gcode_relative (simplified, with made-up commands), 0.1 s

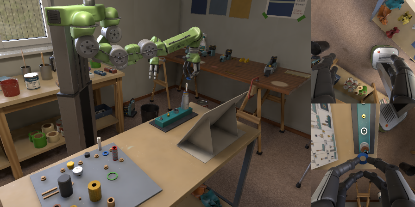R 627 106 282, -1 -1 -100, -80 60 0, 14, tips 19 -14 147, 18 16 147, -18 6 144, -18 -6 144. L 345 402 167, 0 0 -100, 0 -100 0, 126, tips 18 74 147, 18 -74 147, -18 -74 147, -18 74 147. Base. Camera 597 -1294 751, -12 89 -44, 99 15 2

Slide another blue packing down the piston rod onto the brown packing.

T1 G91 G1 X0.6 Y1.7 Z0.2 A0.0 B0.0 C0.0 S0.0
